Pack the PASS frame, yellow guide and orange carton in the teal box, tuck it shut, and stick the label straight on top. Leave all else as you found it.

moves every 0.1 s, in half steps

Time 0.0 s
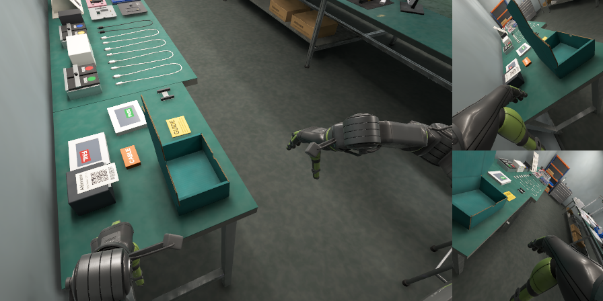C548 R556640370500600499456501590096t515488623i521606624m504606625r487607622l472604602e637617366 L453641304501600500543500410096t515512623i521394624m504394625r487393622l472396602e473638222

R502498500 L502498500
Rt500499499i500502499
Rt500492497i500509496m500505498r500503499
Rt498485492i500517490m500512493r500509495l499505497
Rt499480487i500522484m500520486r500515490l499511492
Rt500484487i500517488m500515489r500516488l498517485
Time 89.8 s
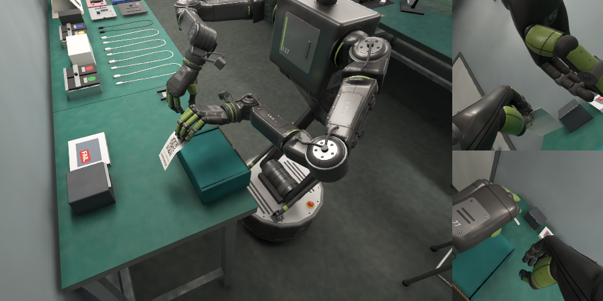C548 R470634419506600505423508436014t515533625i521561625m504561625r488562622l473564609e467594507 L469630387430555455552583520000t515459623i521448625m504445624r488447620l472448610e562615351

R519500482 L602504521508498519500e548530487
L596504520510498519500e545530491
R500498502500500500500 L574502516509500517500e536524495
L549500513509500513500
L526502507
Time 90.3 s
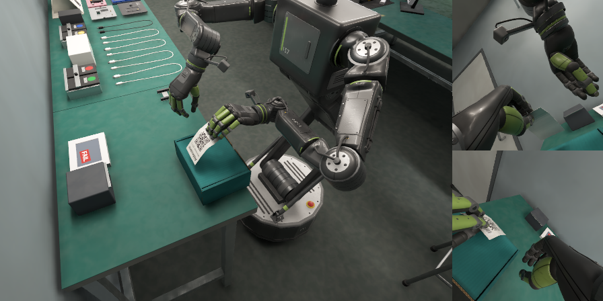C548 R473635416506600506423508436014t515533625i521561625m504561625r488562622l473564609e467594503 L491630391422547459538588528000t515459623i521448625m504446624r488447620l472448610e572621349

L509500502
hold
hold
hold
hold
Li499507497m501504498
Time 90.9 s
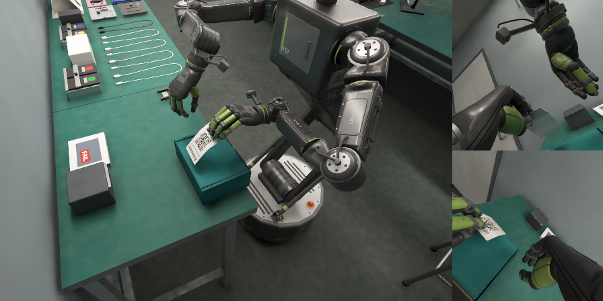C548 R473635416506600505423508436014t515533625i521561625m504561625r488562622l473564609e467594503 L492630391422547459538588528000t515459623i521448625m504446624r488447620l472448610e573622349

R501500504 L499498504
hold
R501498504
hold
hold
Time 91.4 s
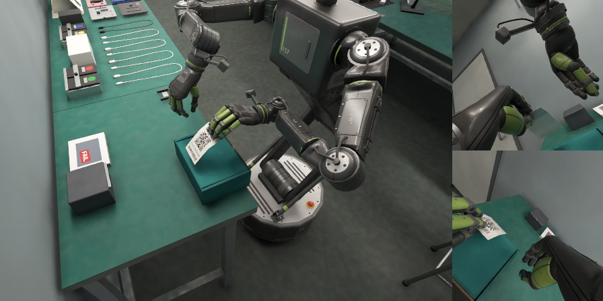C548 R472635417507600505423508436014t515533625i521561625m504561625r488562622l473564609e467594504 L492630391422547459538588528000t515459623i520448625m504446624r488447620l472448610e573622349

R503506493 L503516504500502500500
R507514484 L503534507
R508518478 L505540507500502500500
R508516478500498500500 L510540508e507514505
R510516480 L514538508500502500500e507512505
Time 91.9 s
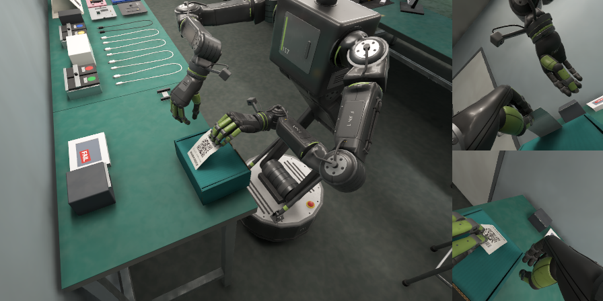C548 R474639412507600506424509436014t515533625i521561625m504561625r488562622l473564609e468596500 L493640393421547460539588528000t515459623i520448625m504446624r488447620l472448610e574626351

R510516480 L516538509e507516507
R508518478 L520538510e508520509
R508518478 L523534512
R509516482 L523530512e518526511
R506512487 L520526510e525528512
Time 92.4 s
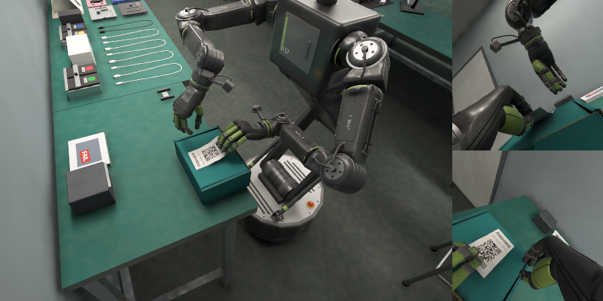C548 R476644406507600506424509436014t515533625i521561625m504561625r488562622l473564609e469598494 L498650395421547461539588528000t515459623i520448625m504446624r488447620l472448610e577631353

R505506493 L512514508e518518509
hold
hold
L503498504
hold
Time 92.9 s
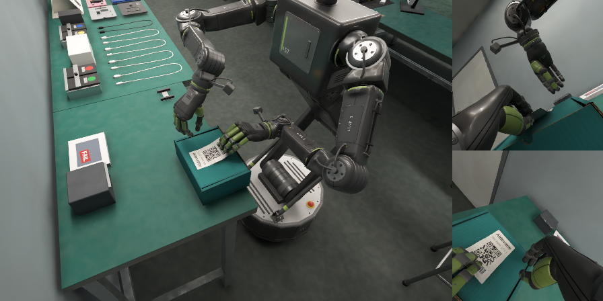C548 R476645405507600506424509436014t515533625i521561625m504561625r488562622l473564609e470599492 L499651396421547460539588528000t515459623i520448624m504447624r488447620l472448610e580634354

hold
R503500475495502507500
R504502446490502512500
R508504425487502515500
R507506421487504517500
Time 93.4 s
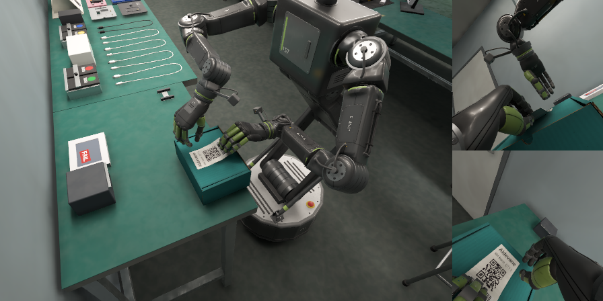C548 R477646392498600498423497437014t515533625i521561625m504561625r488562622l473564609e472599484 L499651396421547460539588528000t515459623i520448624m504447624r488447620l472448610e580634354

R506512434489502516500
R505520452490502512500
R503528475
R501528494496500503500
R500516500
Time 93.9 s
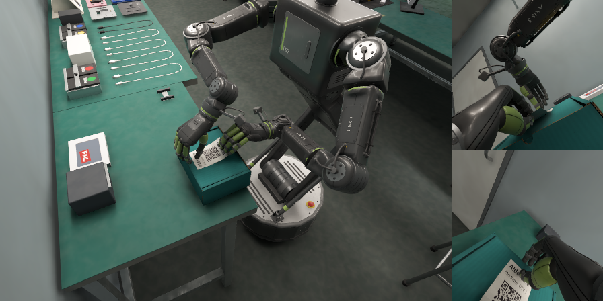C548 R477653382491599493422488438014t515533625i521561625m504561625r488562622l473564609e477603475 L499651396421547460539588528000t515459623i520448624m505447624r488447620l472448610e580634354

hold
hold
hold
R501500504
R500504502
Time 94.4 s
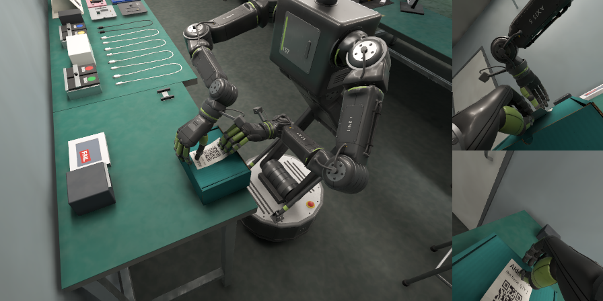C548 R477653382491599492422488438014t515533625i521561625m504561625r488562622l473564609e478603475 L499651396421547460539588528000t515459623i520448624m505447624r488447620l472448610e580634354

R500508502
R500510502
hold
R498510502
Rt501499500
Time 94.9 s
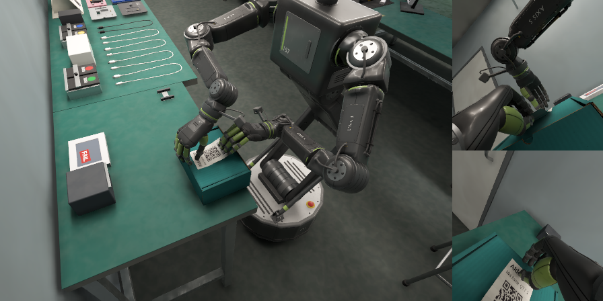C548 R477654382491599492422488438014t514533624i521561625m504561625r488562622l473564609e478604475 L499651396421547460539588528000t515459623i520448624m505447624r488447620l472448610e580634354

hold
hold
hold
Rt502500500 L498492500t501494498i500505498m500502499
L498486500t500498500i500502500m500501500
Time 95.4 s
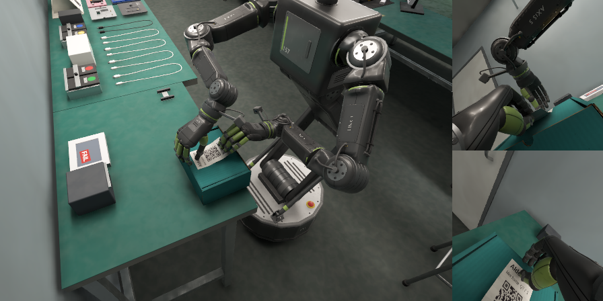C548 R477654382491599492422488438014t514532624i521561625m504561625r488562622l473564609e478604475 L499650396421547460539588528000t515459623i520448625m504446624r488447620l472448610e580633354

L498486500t500501500i500499500m500499500r500499500l500499500
Rt502500501 L498488500t500503500i500497500m500497500r500496500l500496500
L502492502t500505500i500495500m500495500r500494500l500494500
L505494503t500510500i500490500m500492500r500491501l500489500
L507496505t500510500i501491501m500493501r500492501l500493500
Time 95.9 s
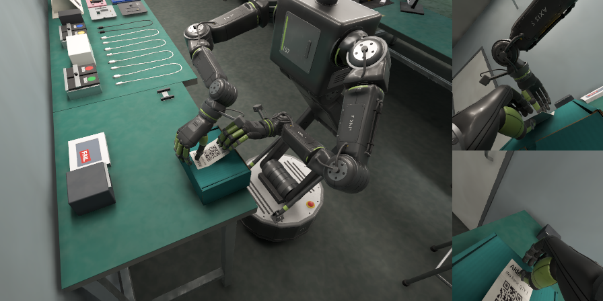C548 R477653382491599492422488438014t515532624i521561625m504561625r488562622l473564609e478604475 L499648396421547460539588527014t515469624i520440625m504440624r488439621l473439610e580633354

L507496507t501508500m500495501l500493500
L509498506t501504500l500495500
L510498508i500499500
Rt503500500
L507496507t500499500
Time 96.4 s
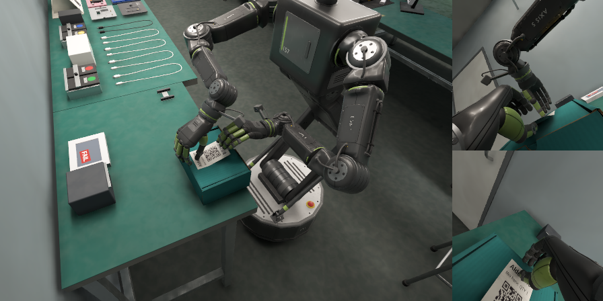C548 R477653382491599492422488438015t515532624i521561625m504561625r488562622l473564609e478604475 L500649396421547460538588527024t515475625i521436625m504436625r488436621l473433610e580633354

R501508504 Lt500498499
Rt503501500 Lt500497499
R500510502
L505496507t499497500
L507496507
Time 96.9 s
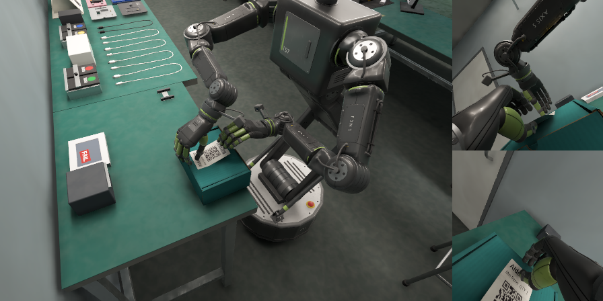C548 R477654382491599492422488438014t515532624i521561625m504561625r488562622l473564609e478604475 L500648396421547460538588527021t515473624i521436625m504436625r488436621l473433610e580633354

L507496507
L509498506t500498499
hold
Lt500499500
Rt502500501 Lt500500501
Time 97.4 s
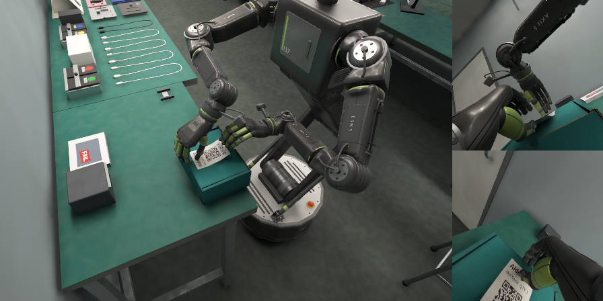C548 R477654382491599492422488438014t515533624i521561625m504561625r488562622l473564609e478604475 L502648397421547460539588528019t515470624i521436625m504436625r488436621l473433610e581634354

hold
hold
hold
hold
L498498500
hold
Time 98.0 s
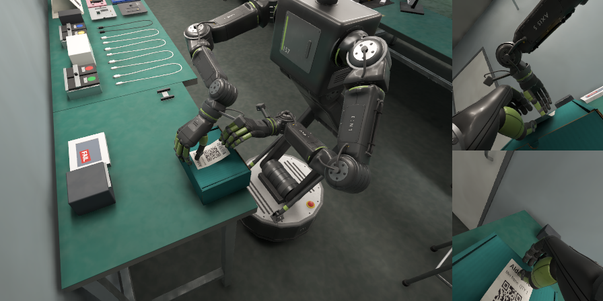C548 R477653382491599492422488438014t515533625i521561625m504561625r488562622l473564609e478604475 L502648397421547460539588528019t515471625i521436625m504436625r488436621l473433610e581634354

hold
hold
Rt502499500 L518498507
L537494511e534520506
L552488504e561520501
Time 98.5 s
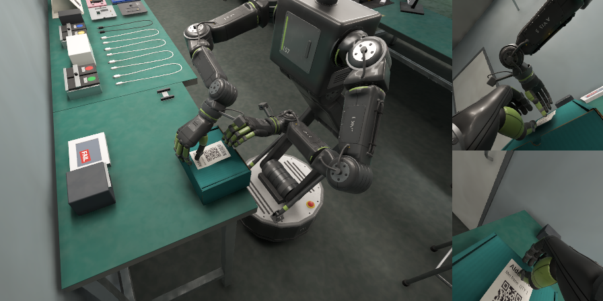C548 R477653382491599492422488438014t515532625i521561625m504561625r488562622l473564609e478604475 L505648398421547461539588528019t515470625i521436625m504436625r488436621l473433610e584635354

L561480488e569500489
L565468467
L560462450
L546466453
L532478465
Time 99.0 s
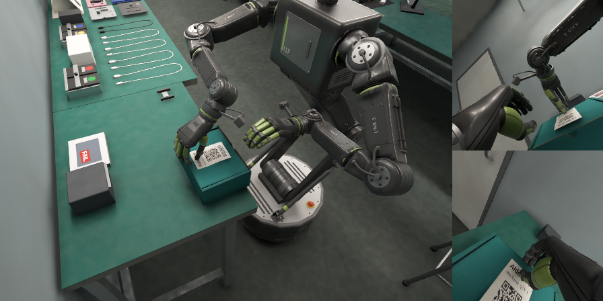C548 R477653382491599492422488438014t515532624i521561625m504561625r488562622l473564609e478604475 L521640389421547461539588528019t515470625i521436625m504436625r488436621l473433610e604627348

L515490483
L504496497
hold
hold
hold
hold
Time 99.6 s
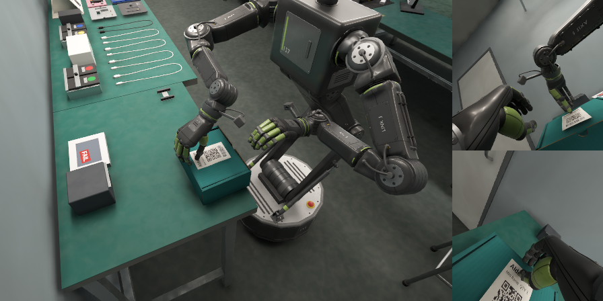C548 R477654382491599492422488438014t515532624i521561625m504561625r488562622l473564609e478604475 L523639387421547460539588528019t515470625i521436625m504436625r488436621l473433610e607624346

R507510505
R519510513
R530508517
R534508518t503494501
R536508520t502492502
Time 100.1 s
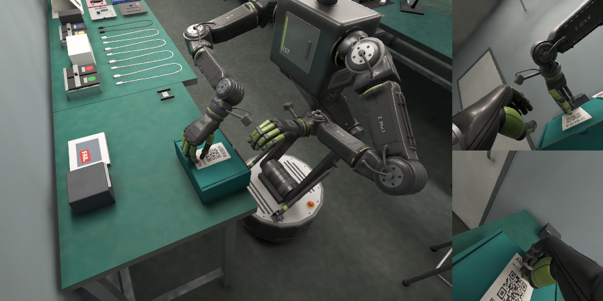C548 R482654384490599492422488438008t516538623i521561625m504561625r488562622l473564609e477604476 L523639386421547460539588528019t515470625i521436625m504436625r488436621l473433610e607624346

R536508520t501490502
R534510520t500489503
R534512520t499488503
R536512520t498486503
R536510520t498485504
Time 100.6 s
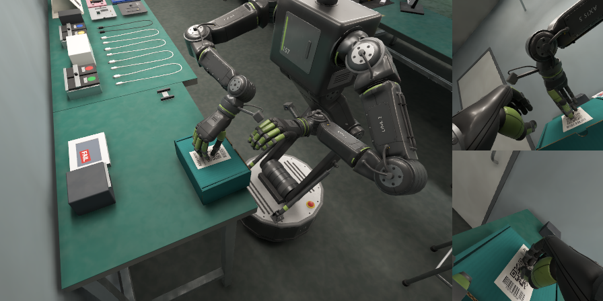C548 R491654389490599492422487438008t517538623i521561625m504561625r488562622l473564609e477605476 L523639387421547460539588528019t515470625i521436625m504436625r488436621l473433610e607624346

R536512520t498484504
R534512520t498483504
R528512517t498483503
R516512511t498482503
Rt498482503
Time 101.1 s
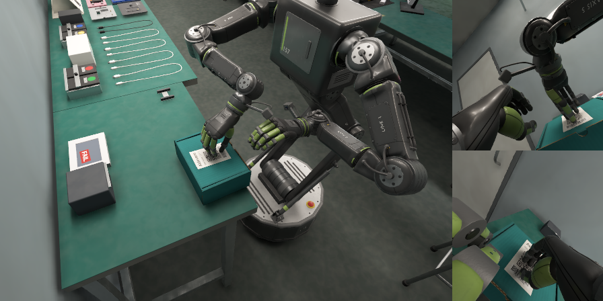C548 R497654391490599492422487438012t515534624i521561625m504561625r488562622l473564609e478606476 L523639387421547460539588528019t515470625i521436625m504436625r488436621l473433610e607624346

hold
Rt498483502
Rt499484502
hold
R503504506t500473500i500512500m500512500r500513500l500511500 Lt500511500i500489500m500488500r500489500l500490500
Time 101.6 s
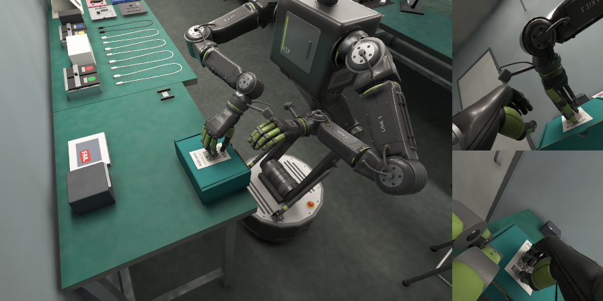C548 R497654392490599492422488438018t514529625i521562625m504562625r488562622l473564609e478606476 L523639387421547460539588528020t515471625i521436625m504436625r488435621l473432610e607624346

R503482506t500461497i500521500m500521500r500520500l500515501 Lt500523500i500477500m500481501r500478500l499478499
R503472506t500463496l500514500 Ll500482500
R503478504t500493498r500510500l500510499 Lm500487500r500488500
Rt502513501l500507499 Lr500495500l501498500
Rt502517502 Lr500498500l500498499
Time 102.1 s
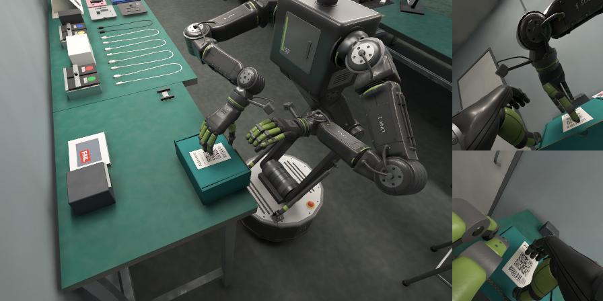C548 R497650392491599493422488438064t515504624i521582625m504582625r488583622l472584609e477603475 L523639387421547460539588528065t515493625i521413625m504413626r488413622l473412609e607624346

Rt500511501
hold
hold
L501498504
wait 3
R496474511
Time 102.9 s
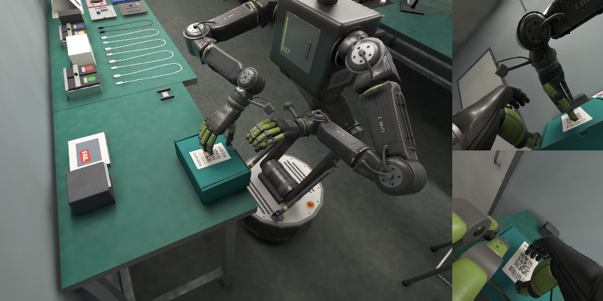C548 R497650392490599493422488438056t515511625i521582625m504582625r488583622l473584609e477603475 L523639387421547460539588528066t515494625i521413625m504413626r488412622l473413610e607624346

R490448522502500498500
R478434543507500493500
R465434564510502488500e470470557
R459438575511500484500
R460444577513500483500
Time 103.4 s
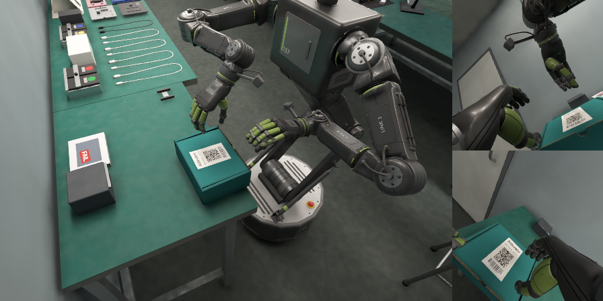C548 R491636403497600498422496438056t515511625i521582625m504582625r488583622l473584609e471595487 L523639387421547460539588528066t515494625i521413625m504413626r488412622l473413610e607624346

R467454563512500486500
R478468543508500490500
R488482523
hold
hold
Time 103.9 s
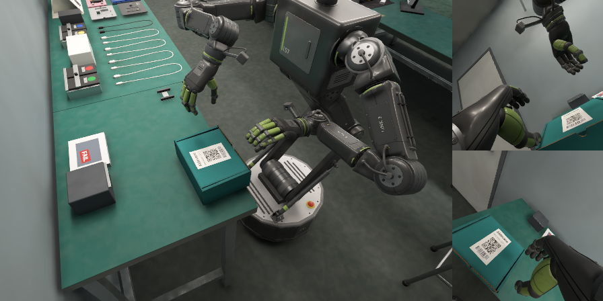C548 R485628415506600505422508438056t515511625i521582625m504582625r488583622l473584609e468591496 L523639387421547460539588528066t515494625i521413625m504413626r488412622l473413610e607624346

hold
hold
R501498504
hold
hold
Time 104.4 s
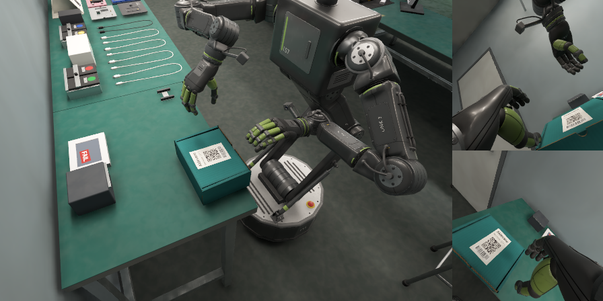C548 R485628415506600505422508438056t515511625i521582625m504582625r488583622l473584609e468591496 L523639387421547460539588528066t515494625i521413625m504413626r488412622l473413610e607624346

hold
hold
hold
hold
hold
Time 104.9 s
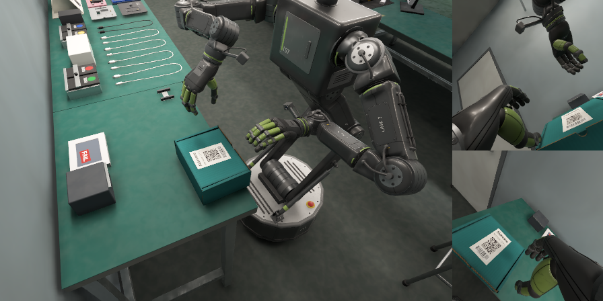C548 R485628415506600505422508438056t515511625i521582625m504582625r488583622l473584609e468591496 L523639387421547460539588528066t515494625i521413625m504413626r488412622l473413610e607624346

done
